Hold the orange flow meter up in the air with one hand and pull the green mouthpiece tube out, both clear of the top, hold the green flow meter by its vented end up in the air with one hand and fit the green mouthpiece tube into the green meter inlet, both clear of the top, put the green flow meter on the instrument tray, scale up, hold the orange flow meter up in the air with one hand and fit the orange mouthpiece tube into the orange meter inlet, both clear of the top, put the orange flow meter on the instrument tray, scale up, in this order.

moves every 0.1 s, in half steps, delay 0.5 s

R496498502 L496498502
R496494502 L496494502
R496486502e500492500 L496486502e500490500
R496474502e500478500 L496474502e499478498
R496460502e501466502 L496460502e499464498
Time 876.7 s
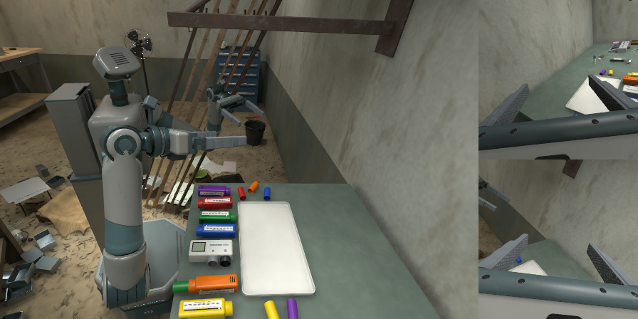C533 R496578395580522555559470425128e436643332 L518607495565519426424507435128e459675566

R496448502e500452500 L496448502e502450499
R496434502e499438498 L498436501e506438499
R496432502e498436496 L498432501e506436499
R496434502e499438498 L498436501e504438498
R496438502e500442500 L496438502e502440499
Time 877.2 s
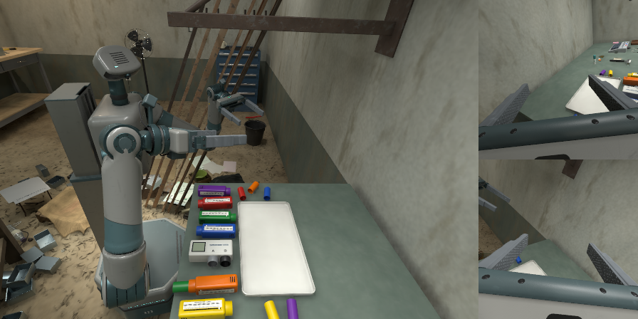C533 R496576395580522555559470425128e436640332 L518605496565519426424507435128e460672566

R496438502e500442500 L496438502e500442500
R496438502e500442500 L496438502e500440500
R496438502e500442500 L496438502e500442500
R496442502e501446502 L496442502e499444498
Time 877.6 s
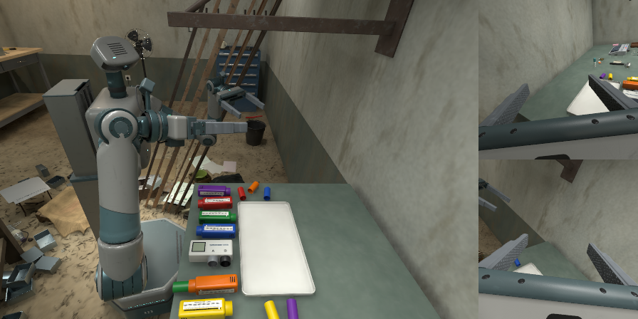C533 R496566395580522555559470425128e436630332 L518595495565519426424507435128e460662566

R496442502e501446502 L496442502e499444498
R496442502e501446502 L496442502e499444498
R496440502e500444500 L496440502e499444498
R496440502e501446502 L496442502e499444498
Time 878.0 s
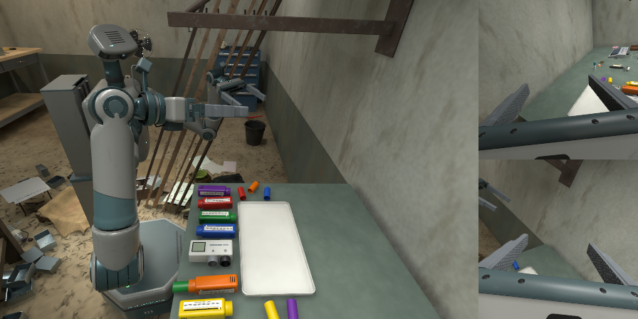C533 R496557395580522555559470425128e436620332 L518586495565519426424507435128e461653566

R496440502e500444500 L496440502e499444498
R496440502e501446502 L498440501e499444498
R497440504e501444502 L498440501e499444498
R496440502e501446502 L496440502e499444498
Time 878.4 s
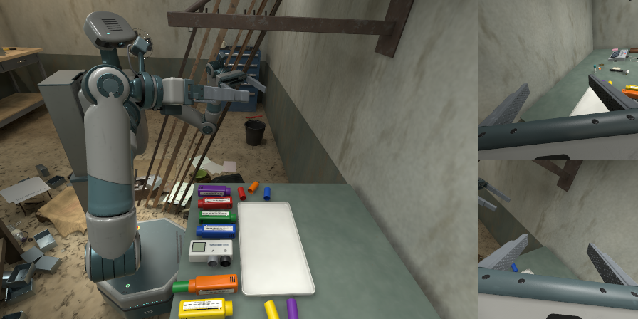C533 R496548395580522555559470425128e436611332 L518577495565519426424507435128e460644566

R496442502e501448502 L496444502e497446499
R496450502e500456504 L496450502e493452499
R496460502e500468504 L496462502e493464499
L496476502e495478498
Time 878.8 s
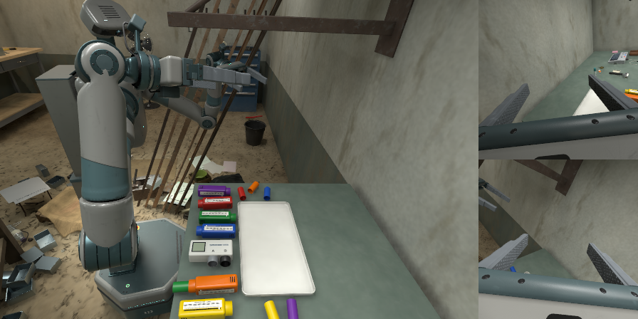C533 R496539395580522555559470425128e436602332 L518568495565519426424507435128e460634566

hold
hold
hold
hold
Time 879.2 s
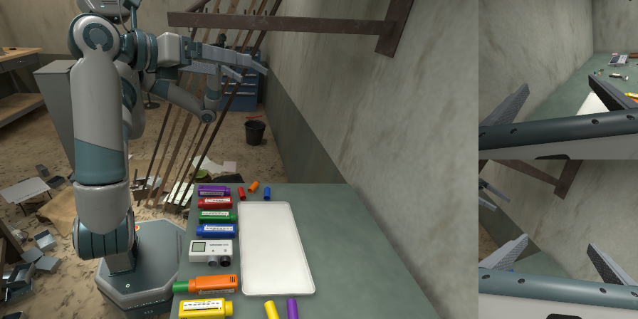C533 R496530395580522555559470425128e436594332 L518559495565519426424507435128e460626566

hold
R497508499499502503500 L494502497503502496500
R497526495498504505500 L490510490505506493500
R499558485498508513500 L486524478511512487500
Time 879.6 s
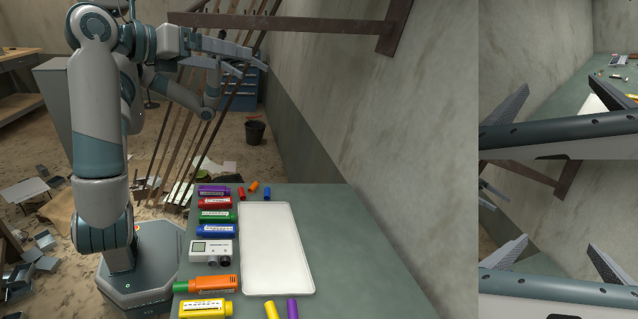C533 R496528395580522555559470425128e436593332 L518557495565519426424507435128e459625566

R501586477497512520500 L480538468518518483500
R502612470496516527500 L476550456524522478500
R501628463496518530460 L472558449527526474460
R500640462495520532460e460576519 L470562446528528471460
R499644460496520534460e425568509 L469566444528530471460
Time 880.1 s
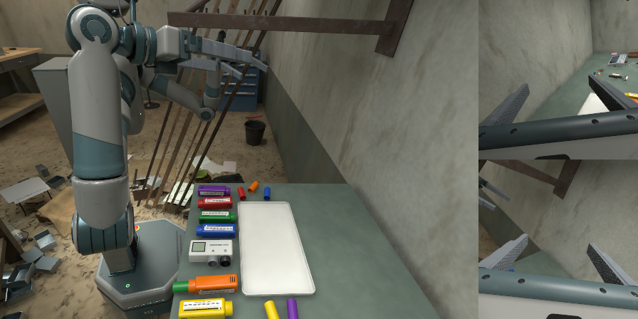C533 R496532394581525553559471424128e436595333 L517559494563519425423511438128e458626566

R497644461496522534484e408558502 L468566445530530472468
R496644459496522534500e398550501 L468566445530530472500
R496642459493522533500e403544502 L468566445530530472500
R497642461494520535500e412538505 L470566446529530473500
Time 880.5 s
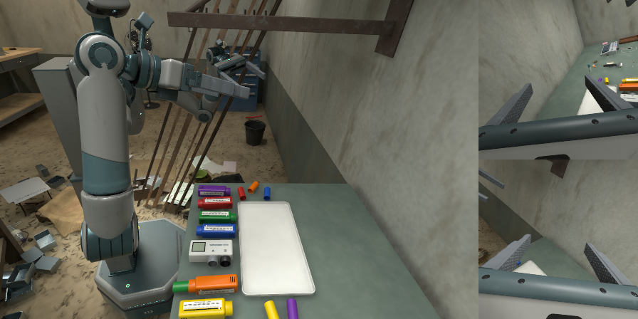C533 R497551389581537546556478420088e434607337 L514568486556522420418529451088e455630568

R497642461494520535500e408528502 L471566447528530471500
R496644459496520534500e414522506 L471568447529530470500
R496644459495520532500e423522510 L470568448529530470500
R493642458495520532500 L469566446530530472500
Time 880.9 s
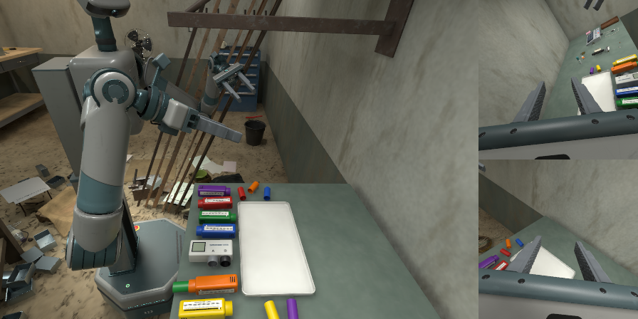C533 R497575382577553536549487414072e419617337 L510579477546528416418549471056e453632570

R494640460495522532500 L470566448530530472500
R494642460495522532500 L471568447530528472500
R494642460495522532500 L472568449529528470500e512492484
R492642461495520532500 L472566449529530470500e513492482
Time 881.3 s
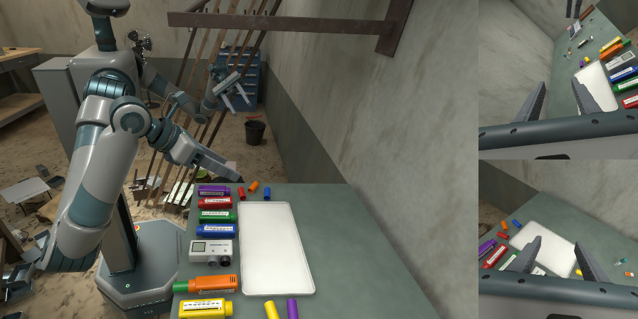C533 R497598375569568526542493409072e406621339 L505590468537535414424565493056e452633570

R492640461494520535500 L472566449529530470500
R492640461496520534500 L472566449530530472500
R492640461496520534500 L472568449530528472500
R492638461495520532500 L472568449529528473500
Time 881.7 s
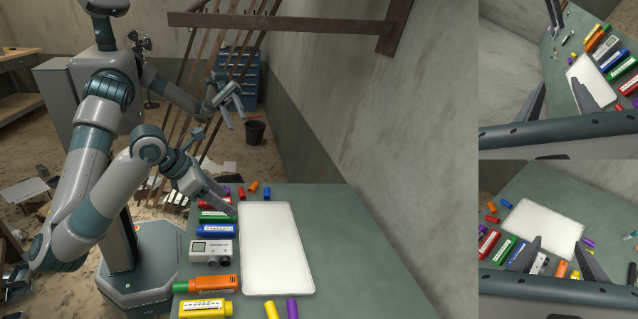C533 R497621369558579517532497405072e398625341 L501601459530544415436575516056e453632569

R492630464494520531500 L472564454527528474500
R494616467495518528500 L475558459525526475500
R494592476495514521500 L480544468521520480500
R495564482497510515500 L485532476515514485500
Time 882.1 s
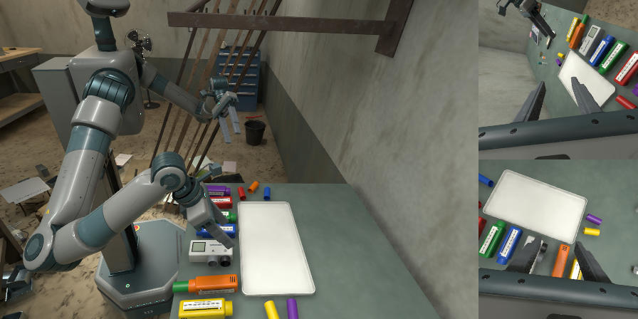C533 R496644362544589510522500402072e395627342 L497612451524553419453579538056e456630566

R494536489
hold
L496500500502502499500
hold
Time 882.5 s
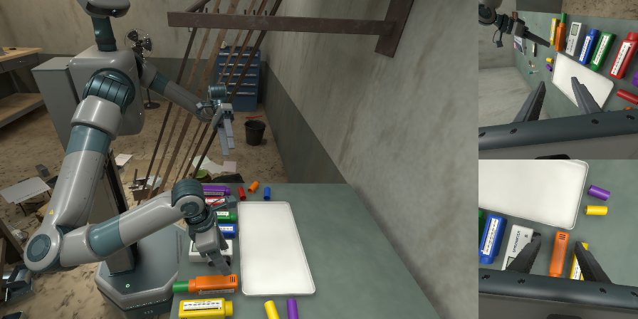C533 R496664357529595504512501401072e396627342 L494621443521561424470578555056e459627562

hold
hold
L496498502
hold
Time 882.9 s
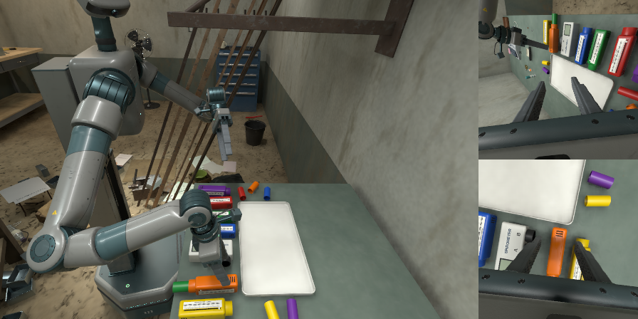C533 R495668355526597503509500400072e397627343 L493624442520563425475577558056e459626561

R497496504 L493496504
R496494505
hold
R496496502
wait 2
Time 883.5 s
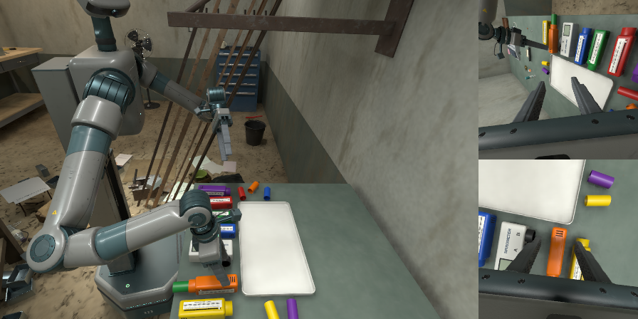C533 R495668355526597503509500400072e397627343 L493624442520564426475577559056e460626561

R501506502500500500490
R505518502
R513540500498502501500
R520560498
R522574499
R523580501
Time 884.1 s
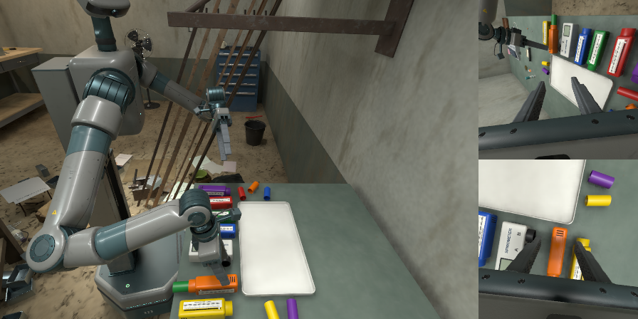C533 R495668356526597503509500400072e397627343 L493624442520564426475577559056e460626561

R519570501
R514556501
R508536502
R504522503
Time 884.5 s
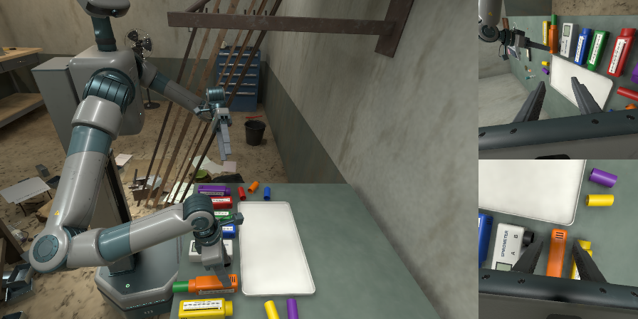C533 R498675355525597502508500400062e399630344 L493624442520564426475577559056e460626561

hold
hold
hold
R498498501
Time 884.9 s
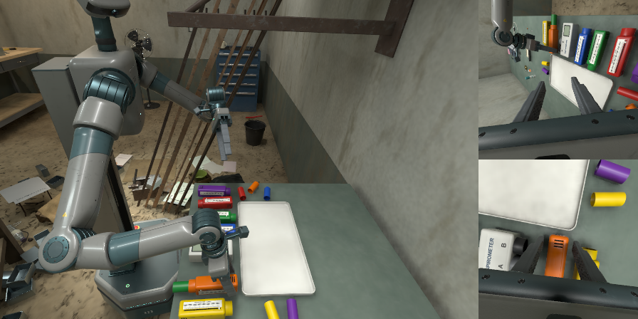C533 R501686355525597502508500400062e400633346 L493624442520564426475577559056e460626561

hold
hold
R498498501500500500460
R498498501500500500460
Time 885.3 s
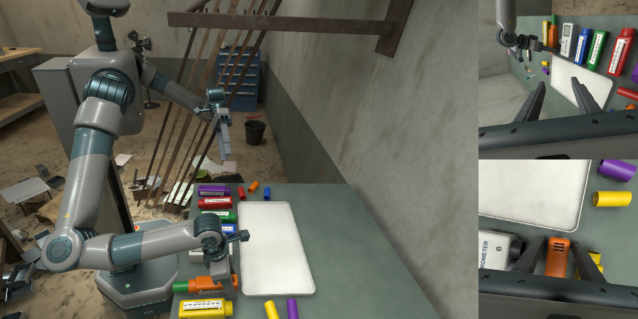C533 R501689355525597502508500400062e400633347 L493624442520564426475577559056e460626561

R498496501500500500460
R498496501500500500490
R498496501500500500490
R498496501500500500490
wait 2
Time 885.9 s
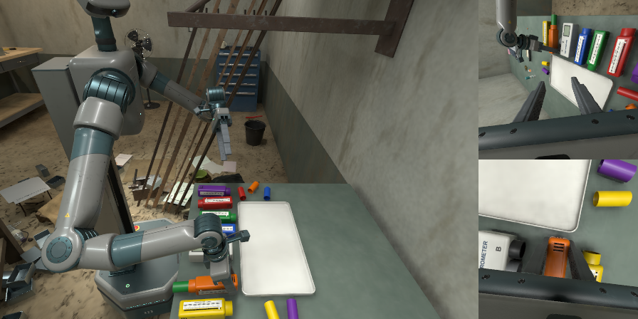C533 R502689355525597502508500400039e400633347 L493624442520564426475577559056e460626561

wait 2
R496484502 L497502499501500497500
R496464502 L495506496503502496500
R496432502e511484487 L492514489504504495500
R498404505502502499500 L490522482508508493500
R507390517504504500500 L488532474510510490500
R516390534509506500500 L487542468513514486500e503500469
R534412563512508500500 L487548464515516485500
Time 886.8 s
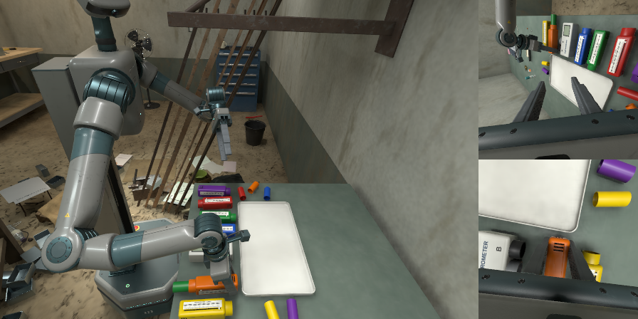C533 R502687355525597502508500400039e400632346 L492624442520564426476577559056e460626561

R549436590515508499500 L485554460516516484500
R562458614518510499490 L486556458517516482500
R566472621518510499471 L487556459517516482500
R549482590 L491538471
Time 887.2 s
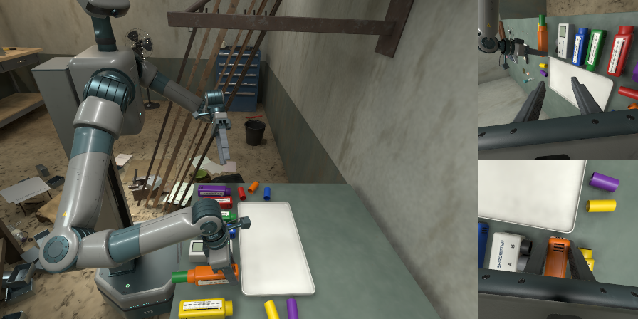C533 R502672357526597503506502400039e404629344 L491629438520567428482575564056e460626558

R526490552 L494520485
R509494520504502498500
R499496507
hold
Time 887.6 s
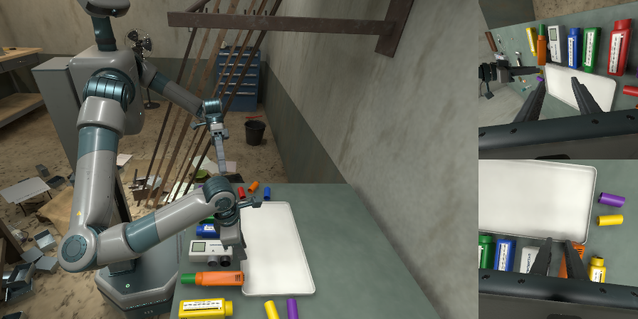C533 R511664373526596510501510401000e417629345 L490638431520571433495569572056e461625552

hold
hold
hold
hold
